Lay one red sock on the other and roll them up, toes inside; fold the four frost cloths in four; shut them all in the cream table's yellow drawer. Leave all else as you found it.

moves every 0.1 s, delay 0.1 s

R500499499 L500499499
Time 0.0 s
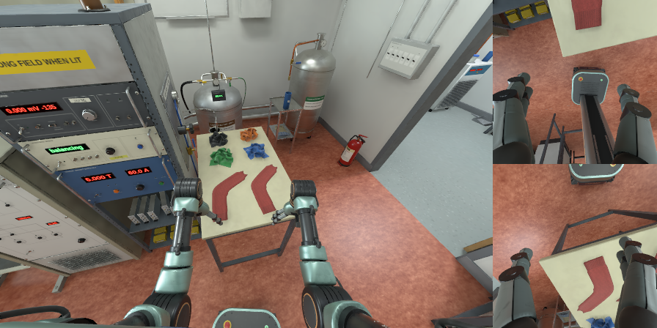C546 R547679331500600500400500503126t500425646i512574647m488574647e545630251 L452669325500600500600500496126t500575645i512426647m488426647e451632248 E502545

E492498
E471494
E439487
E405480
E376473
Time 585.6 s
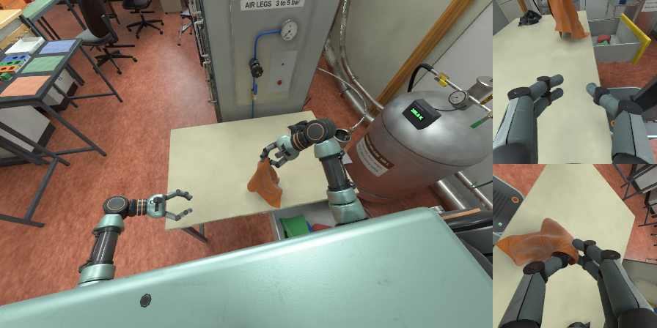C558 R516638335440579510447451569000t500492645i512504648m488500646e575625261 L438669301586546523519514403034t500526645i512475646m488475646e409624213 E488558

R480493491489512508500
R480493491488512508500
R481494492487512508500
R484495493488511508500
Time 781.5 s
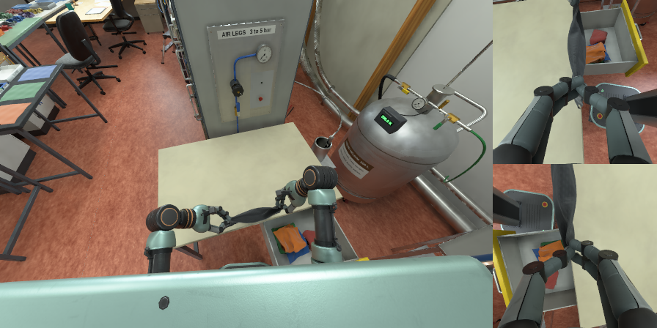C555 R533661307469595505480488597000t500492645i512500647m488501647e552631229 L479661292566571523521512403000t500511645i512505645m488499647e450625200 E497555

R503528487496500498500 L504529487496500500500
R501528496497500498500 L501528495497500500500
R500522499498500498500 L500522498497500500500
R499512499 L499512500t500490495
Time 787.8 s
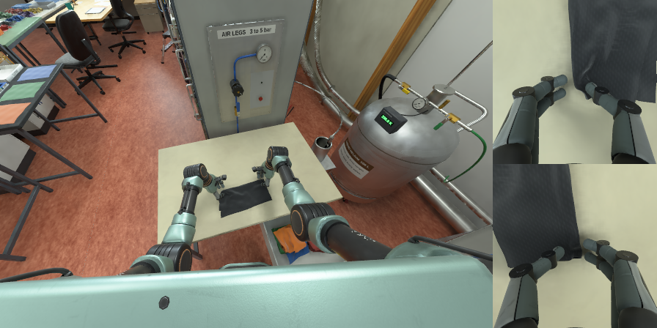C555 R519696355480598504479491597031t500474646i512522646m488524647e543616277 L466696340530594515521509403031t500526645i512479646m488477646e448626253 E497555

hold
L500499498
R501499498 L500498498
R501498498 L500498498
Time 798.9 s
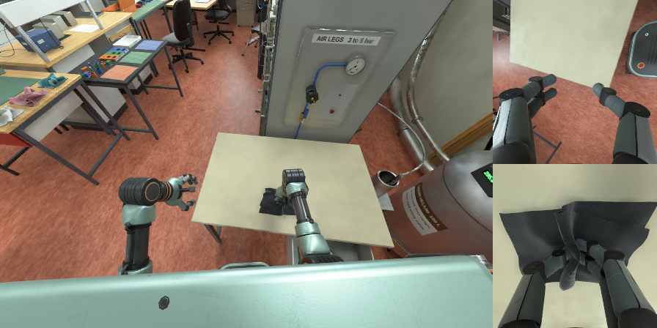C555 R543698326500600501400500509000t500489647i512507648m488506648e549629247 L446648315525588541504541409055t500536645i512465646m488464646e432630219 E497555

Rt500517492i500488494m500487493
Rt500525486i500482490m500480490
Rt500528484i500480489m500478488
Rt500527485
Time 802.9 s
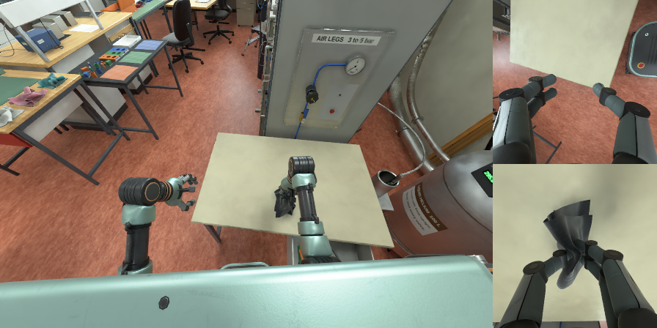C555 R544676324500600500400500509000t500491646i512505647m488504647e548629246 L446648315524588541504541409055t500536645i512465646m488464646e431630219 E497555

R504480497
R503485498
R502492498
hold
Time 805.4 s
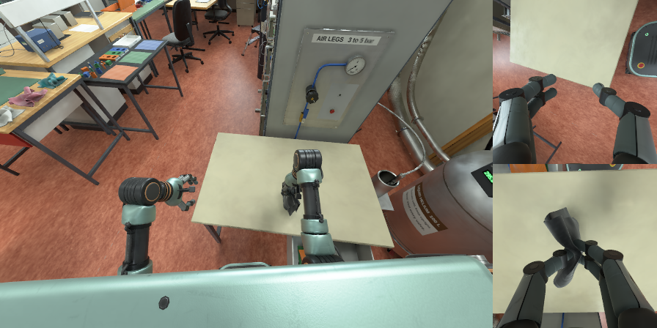C555 R546667323500600500400500509000t500491646i512505647m488504647e549629247 L446648315524588541504541409055t500536645i512465646m488464646e431630219 E497555

B500500458
B500500449
B500500453
B500500466
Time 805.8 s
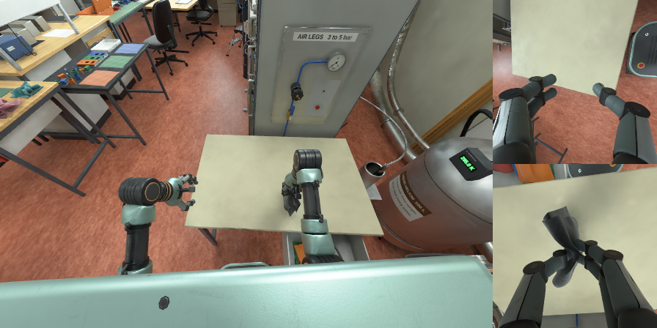C555 R546667323500600500400500509000t500491646i512505647m488504647e549629247 L446648315525588541504541409055t500536645i512465646m488464646e432630219 E497555

hold
hold
hold
hold
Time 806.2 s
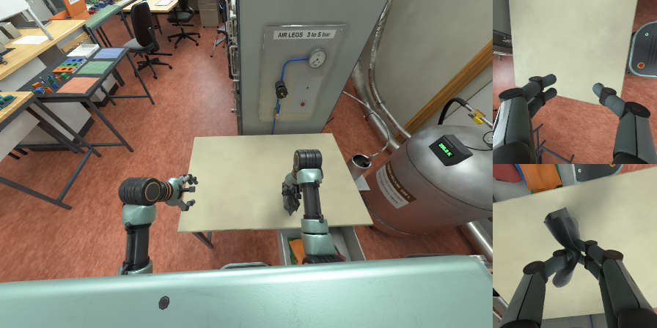C555 R546667323500600500400500509000t500491646i512505647m488504647e549629247 L446648315524588541504541409055t500536645i512465646m488464646e431630219 E497555

hold
hold
hold
hold
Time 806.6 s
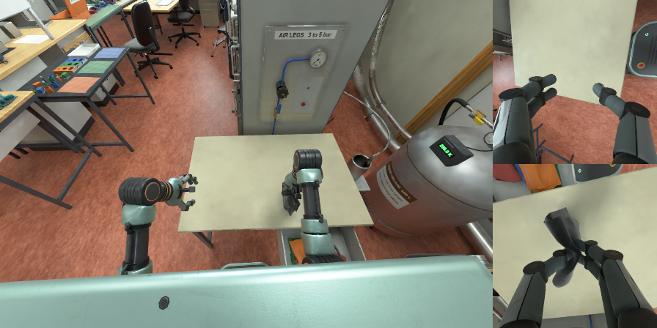C555 R546667323500600500400500509000t500491646i512505647m488504647e549629247 L446648315524588541504541409055t500536645i512465646m488464646e431630219 E497555

hold
hold
R501499497
R507500488502497500500
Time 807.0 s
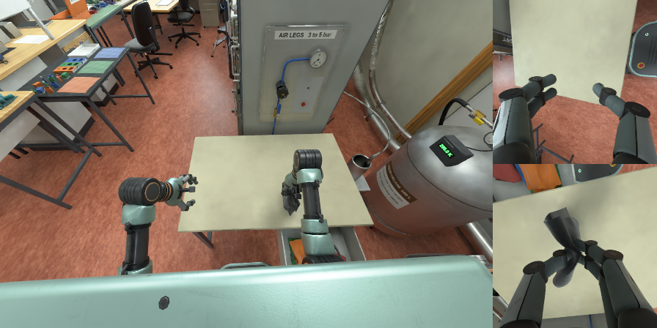C555 R546667323500600500400500509000t500491646i512505647m488504647e549629247 L446648315524588541504541409055t500536645i512465646m488464646e432630219 E497555

R515501476504494500500
R522503464506491499500
R527503458507489499500
R526504457507487499500
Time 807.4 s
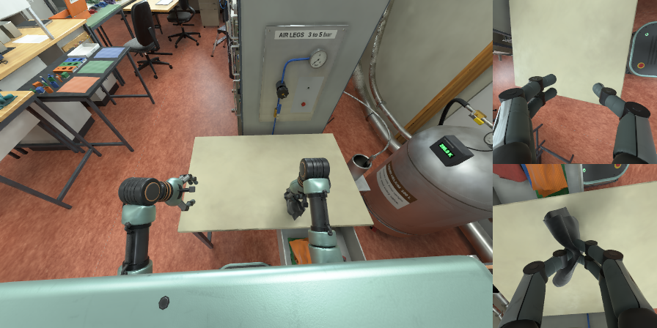C555 R551667315500600505400500502000t500492646i512505647m488504647e554631236 L446648315525588541504541409055t500536645i512465646m488464646e432630218 E497555

R522504462507487499500
R517504467506487499500
R513504471504485498500
R510504475503484497500m500479489
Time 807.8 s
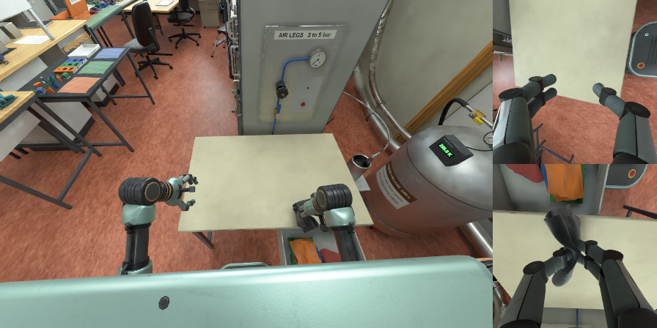C555 R560669300500599515401502484000t500492646i512505647m488504647e571627215 L446648315524588541504541409055t500536645i512465646m488464646e431630219 E497555

R509504475503482496500
R508503476503482496500
R508504477503482496500
R507504479503482497500
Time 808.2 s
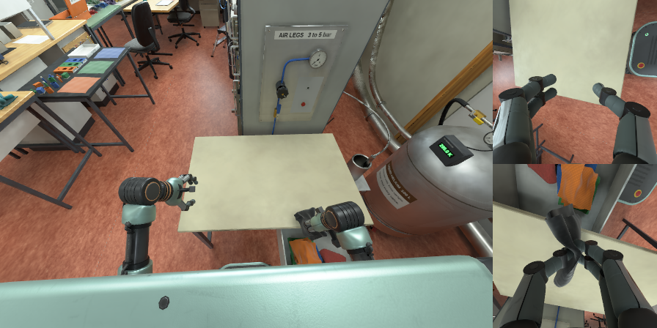C555 R564671290501598519409508460000t500492646i512505647m488504647e581620202 L446648315524588541504541409055t500536645i512465646m488464646e431630219 E497555

R506505481503482496500
R506505482503482496500
R505506484502483496500
R505506487502482496500
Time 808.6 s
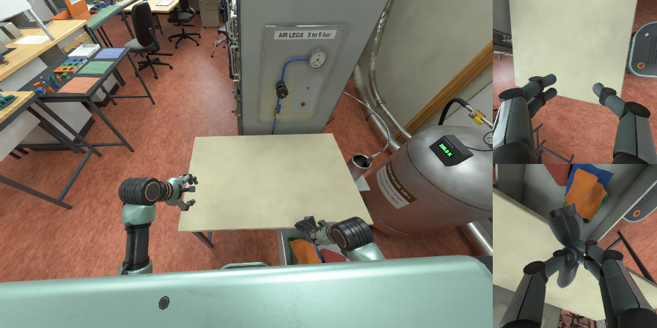C555 R567673283500597523422515439000t500492646i512505647m488504647e589612193 L446648315524588541504541409055t500536645i512465646m488464646e431630219 E497555

R504507490503482496500
R503507492504482496500
R503509494504483495500
R503511496505484494500
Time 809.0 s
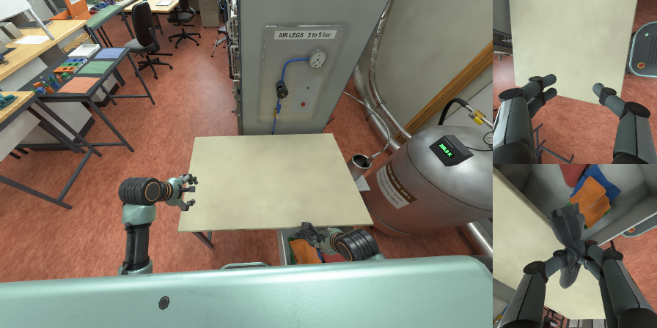C555 R569676278499596527441522422000t500492646i512505647m488504647e594606189 L446648315524588541504541409055t500536645i512465646m488464646e431630219 E497555

R502514497507484493500
R502516497508484493500
R502519497508485493500
R502521498508485493500
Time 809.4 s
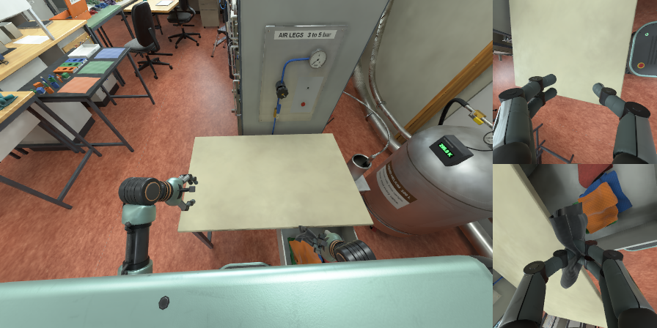C555 R570682278501593535462533414000t500492646i512505647m488504647e590604184 L446648315524588541504541409055t500536645i512465646m488464646e431630219 E497555

R502523498508485493500
R502525498508484493500
R501525498507485493500
R501521499506488494500
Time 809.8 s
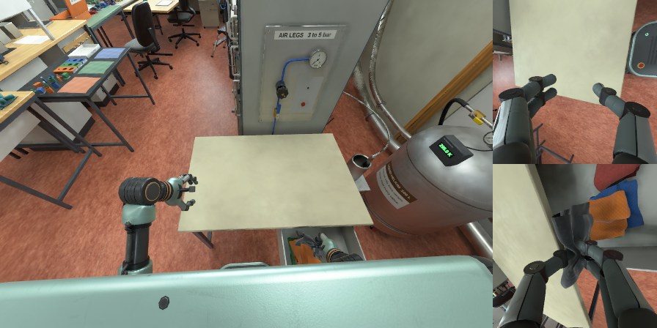C555 R571691277501589546485545412000t500492646i512505647m488504647e584604181 L446648315524588541504541409055t500536645i512465646m488464646e431630219 E497555

R500514499504492496500
R500507499502496498500
hold
hold
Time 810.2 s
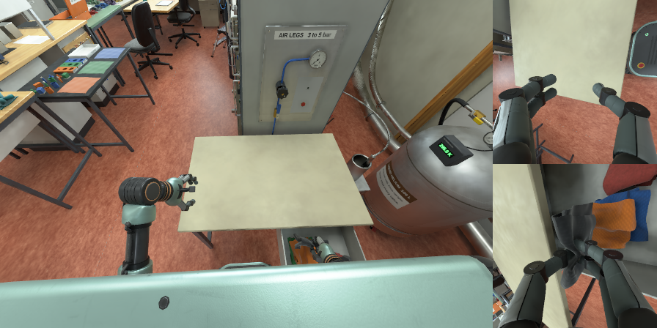C555 R571698277500586551499551414000t500492646i512505647m488504647e581605180 L446648315524588541504541409055t500536645i512465646m488464646e431630219 E497555

hold
hold
R500500500
R500500501
hold
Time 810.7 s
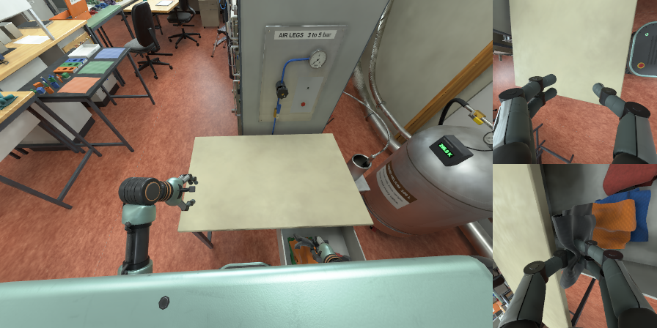C555 R571698277500586551499551414000t500492646i512505647m488504647e581605180 L446648315524588541504541409055t500536645i512465646m488464646e431630219 E497555

hold
hold
hold
hold
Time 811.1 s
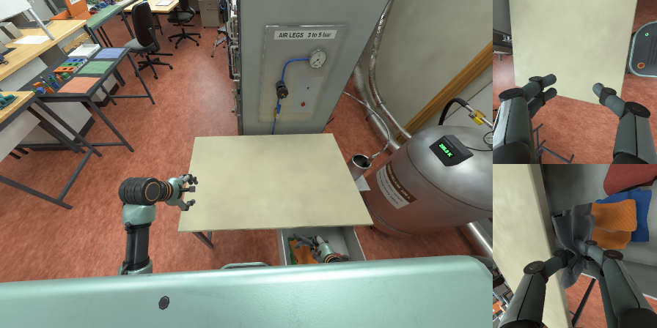C555 R571698277500586551499551414000t500492646i512505647m488504647e581606181 L446648315524588541504541409055t500536645i512465646m488464646e431630219 E497555

hold
hold
hold
hold
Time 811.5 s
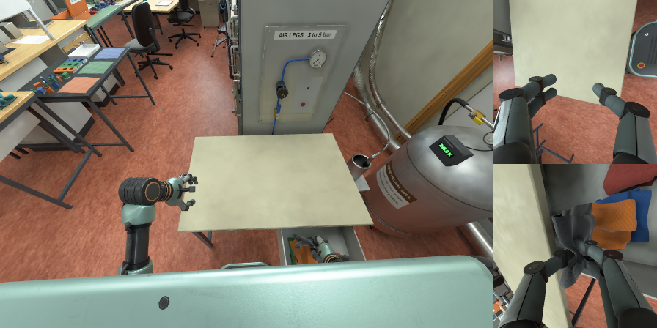C555 R571698277500586551499551414000t500492646i512505647m488504647e581606181 L446648315524588541504541409055t500536645i512465646m488464646e431630219 E497555

R499503505501500500500
R499507511501502500500
R499511514501503500500
R499515512502504500500
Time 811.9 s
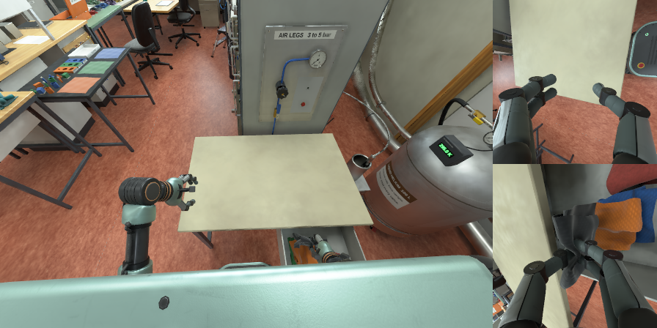C555 R571700280501585552498552415000t500492646i512505647m488504647e580608182 L446648315524588541504541409055t500536645i512465646m488464646e431630219 E497555

R500519507
R500521500502501500500
R500520493503500500500
R499519488
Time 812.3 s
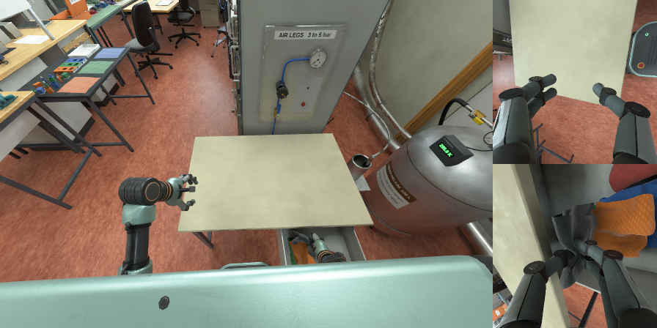C555 R571708282503584554496554416000t500492646i512505647m488504647e575612186 L446648315524588541504541409055t500536645i512465646m488464646e431630219 E497555

R499517485502500500500
R500515484502500499500
R500515482
R500515482501500500500
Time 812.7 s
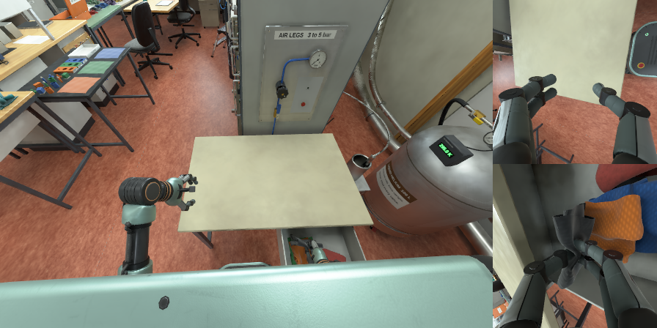C555 R571715276503582557496557418000t500492646i512505647m488504647e573613185 L446648315524588541504541409055t500536645i512465646m488464646e431630219 E497555

R500514482
R500513481
R500513481
R500513481
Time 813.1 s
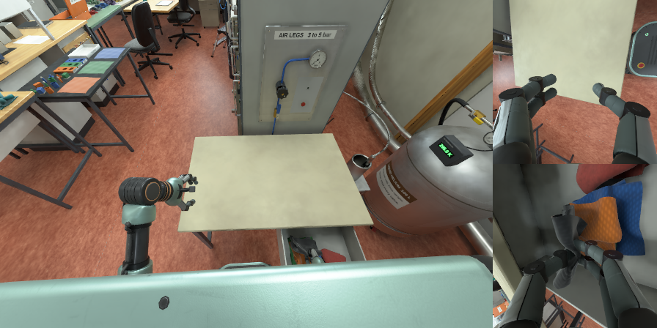C555 R571721269503582557496557418000t500492646i512505647m488504647e571612185 L446648315524588541504541409055t500536645i512465646m488464646e431630219 E497555

R500510485
R499506489
R499503494
hold
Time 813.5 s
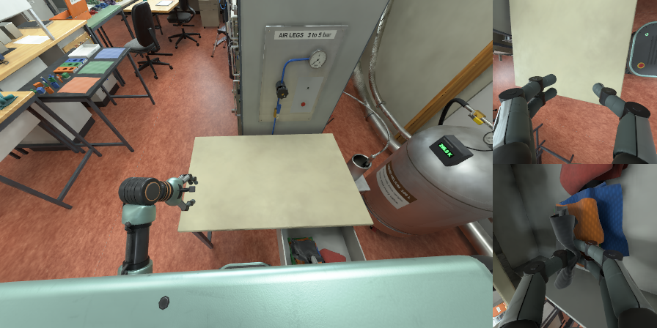C555 R571725263503582557496557418000t500492646i512505647m488504647e570612184 L446648315524588541504541409055t500536645i512465646m488464646e431630219 E497555

hold
R500499500
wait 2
R501500499t500524486
R501502499t500514491i500491494m500489493
R501502498498500500500t500494498i500509499m500509498
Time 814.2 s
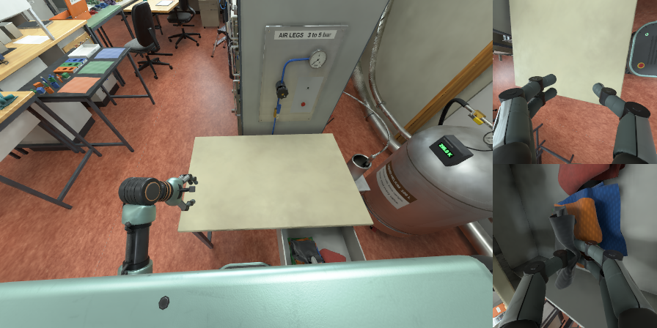C555 R571725263503582557496557418000t500492646i512505647m488504647e570612184 L446648315524588541504541409055t500536645i512465646m488464646e431630219 E497555

R500500499496500500500t500481500i500522500m500521499
R500499498494501500500t500478501i500522501m500524500
R500499497493502500500i500517501
R501499496493503501500t500493500i500507500m500508500
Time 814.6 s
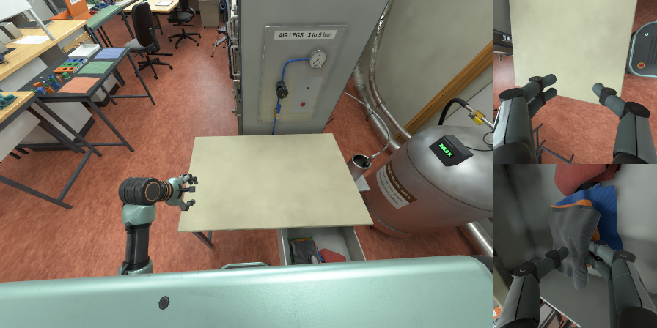C555 R571726262503585553495553415026t500478645i512521646m488520646e570612184 L446648315524588541504541409055t500536645i512465646m488464646e431630219 E497555

R501499496493503501500
R501500496493502501500
R500500496493502501500
R501500496493502501500
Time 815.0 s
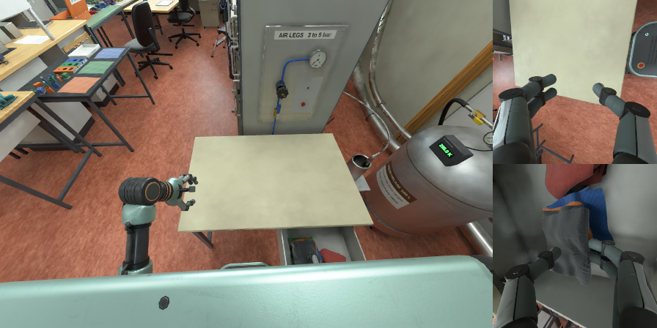C555 R571726260504590544491544411040t500471645i512528646m488528646e571612184 L446648315524588541504541409055t500536645i512465646m488464646e431630219 E497555

R501499496493503500500
R501499496493503500500
R501499495494502501500
R501499496495502501500
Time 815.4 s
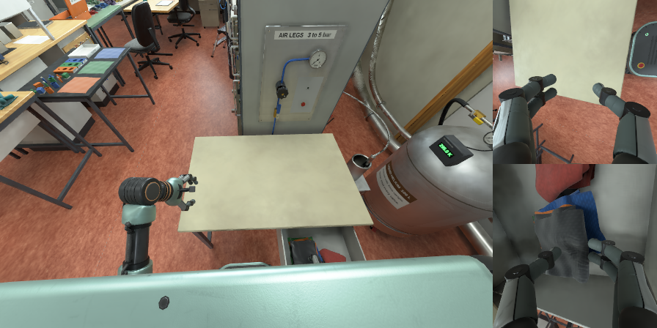C555 R572726258505594535488535407040t500471645i512528646m488528646e571612185 L446648315524588541504541409055t500536645i512465646m488464646e431630219 E497555

R501499496496502501500
R501499497496502500500
R501500497497501500500
R500500498
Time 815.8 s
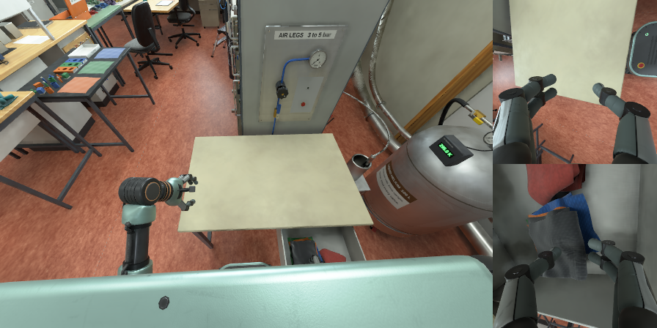C555 R572726257505596528485529405040t500471645i512528646m488528646e572613185 L446648315524588541504541409055t500536645i512465646m488464646e431630219 E497555

hold
hold
hold
R501489500498503501500
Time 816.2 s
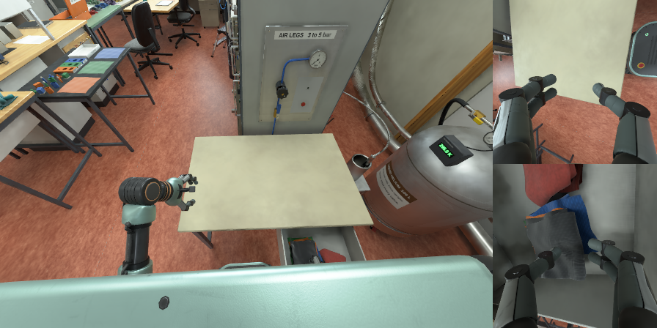C555 R572726256505596527485528405040t500471645i512528646m488528646e572613185 L446648315524588541504541409055t500536645i512465646m488464646e431630219 E497555

R502479500497507501500
R504472500496510501500
R507473499496513502500
R508474499496515503500
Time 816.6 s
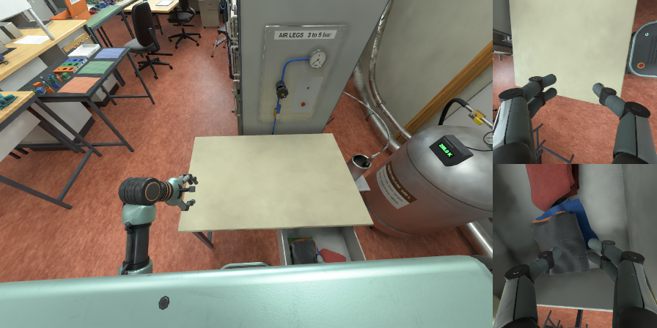C555 R573718256506597523475523406040t500471645i512528646m488528646e574610183 L446648315524588541504541409055t500536645i512465646m488464646e431630219 E497555

R509477500497516504500
R510480499497516505500
R512482499497516505500
R512484499497516504500
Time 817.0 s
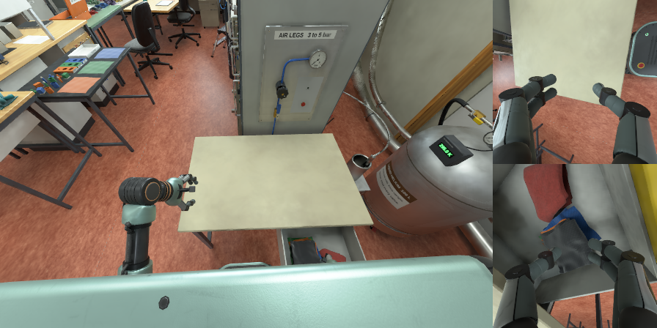C555 R577709256504598517453517414040t500471645i512528646m488528646e583606182 L446648315524588541504541409055t500536645i512465646m488464646e431630219 E497555

R513486499497516504500
R514488499498516504500
R515491499498515504500
R513495498498512504500
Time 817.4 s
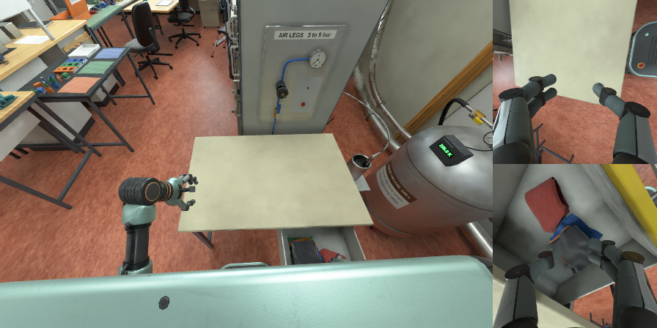C555 R583703255502599513434511426040t500471645i512528646m488528646e595601184 L446648315524588541504541409055t500536645i512465646m488464646e431630219 E497555

R510497499498509503500
R505499499499505501500
hold
hold
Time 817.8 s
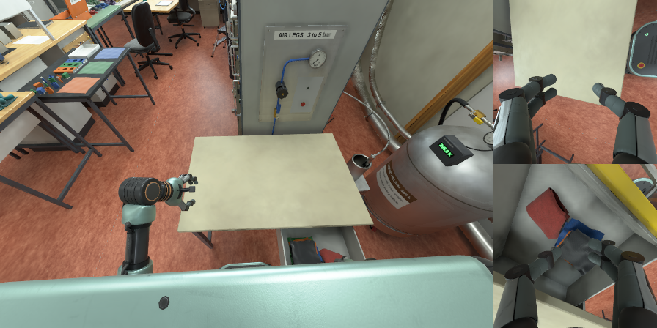C555 R586703255500599510425507434040t500471645i512528646m488528646e603597187 L446648315524588541504541409055t500536645i512465646m488464646e431630219 E497555

hold
hold
hold
B496500500
B486499500
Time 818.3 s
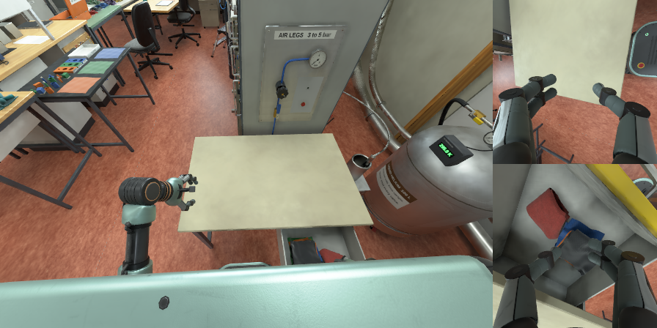C555 R586703255500599510426507434040t500471645i512528646m488528646e603597187 L446648315524588541504541409055t500536645i512465646m488464646e431630219 E497555

B471498500
B457496499
B446495499
B439495499
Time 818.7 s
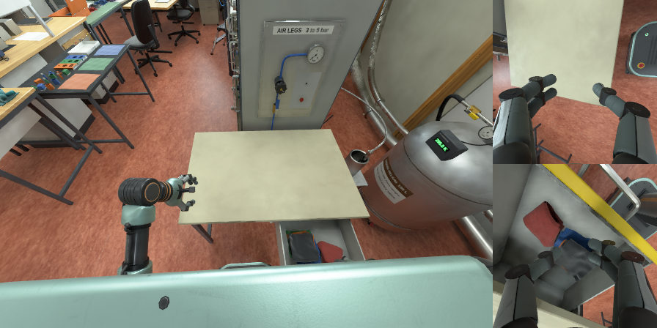C556 R586702253500600510426507434040t500471645i512528646m488528646e603597188 L447648314525588540504541409055t500536645i512465646m488464646e431630219 E497555

B438495499
B442496499
B450496499
B462497500
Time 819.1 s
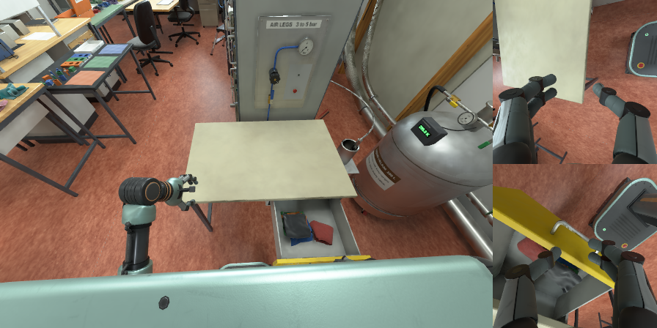C555 R586703256500599511426507434040t500471645i512528646m488528646e602597191 L446648316524588541504541409055t500536645i512465646m488464646e431630223 E497555

B476498500
hold
hold
hold
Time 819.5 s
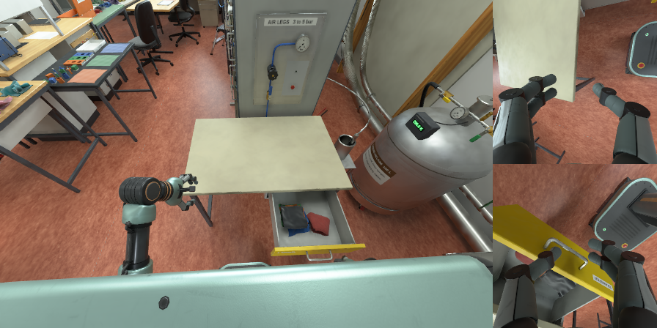C555 R586703256500599511426507434040t500471645i512528646m488528646e602597189 L446648316524588541504541409055t500536645i512465646m488464646e431630222 E497555

hold
hold
hold
hold
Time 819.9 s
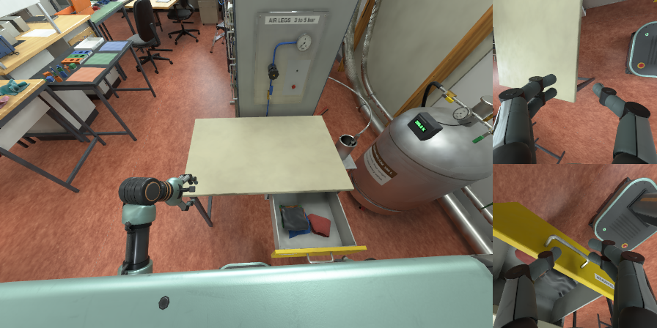C555 R586703255500599510426507434040t500471645i512528646m488528646e603597187 L446648315524588541504541409055t500536645i512465646m488464646e431630219 E497555

hold
hold
R500502500500505500500
R502504498500510501500
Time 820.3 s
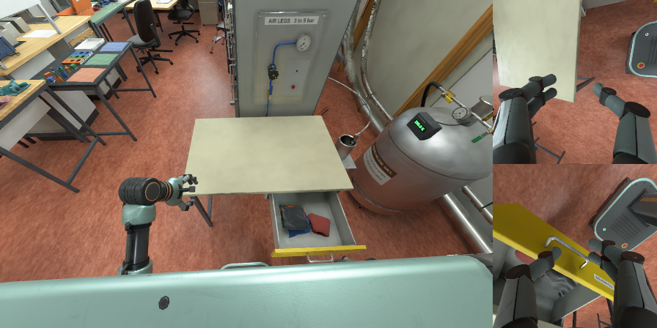C555 R586703255500599510425507434040t500471645i512528646m488528646e603597187 L446648315524588541504541409055t500536645i512465646m488464646e431630219 E497555

R503506496500515502500
R504507496500517502500
R504509496500519502500
R504509497500519502500
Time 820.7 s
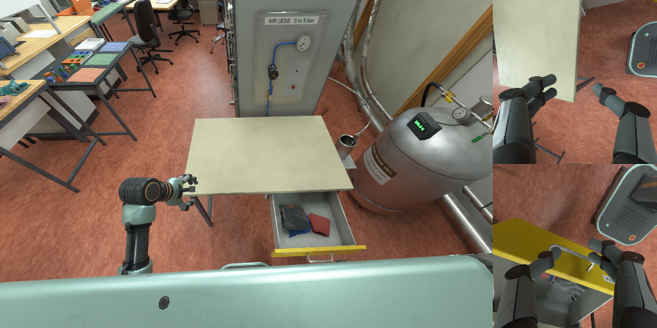C555 R588706254500599510413505451040t500471645i512528646m488528646e602598187 L446648315524588541504541409055t500536645i512465646m488464646e431630219 E497555

R504508497500519502500
R504508496500519502500
R504508496500519502500
R503508496500519502500
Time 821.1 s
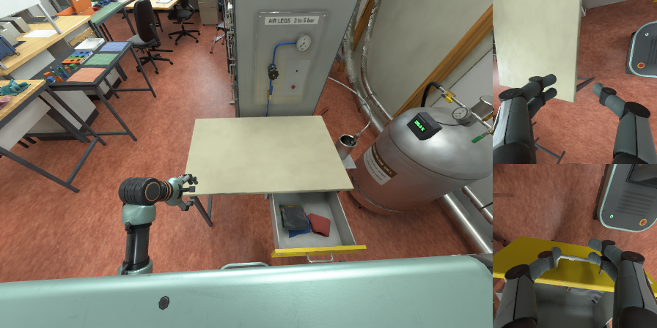C555 R589709252500599510403502476040t500471645i512528646m488528646e601599187 L446648315524588541504541409055t500536645i512465646m488464646e431630219 E497555

R503507497500515502500
R502504498500511501500
R501502499
hold
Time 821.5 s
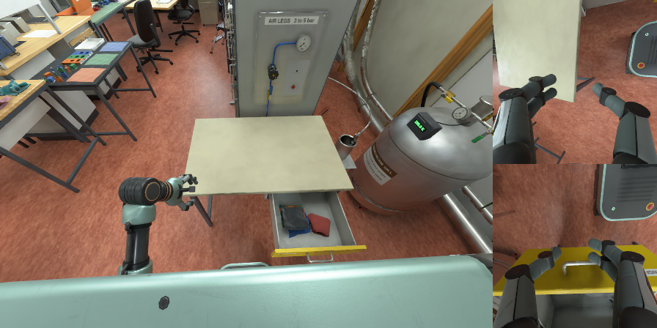C555 R591712251500599510400500496040t500471645i512528646m488528646e600600188 L446648315524588541504541409055t500536645i512465646m488464646e431630219 E497555

R499499500500500500500
hold
R500500499
R500505500
R500510501
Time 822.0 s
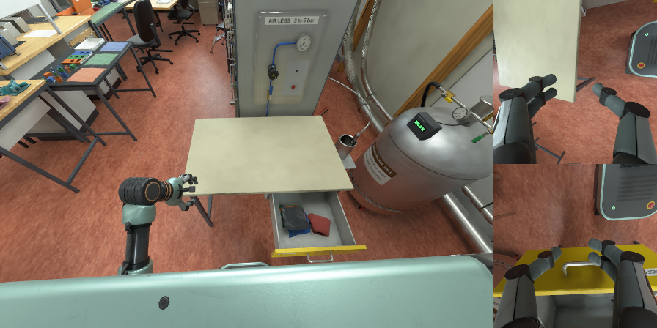C555 R591712251500599510400500497040t500471645i512528646m488528646e600600188 L446648315524588541504541409055t500536645i512465646m488464646e431630219 E497555

R499515502
R499518503
R499518507
R499516510
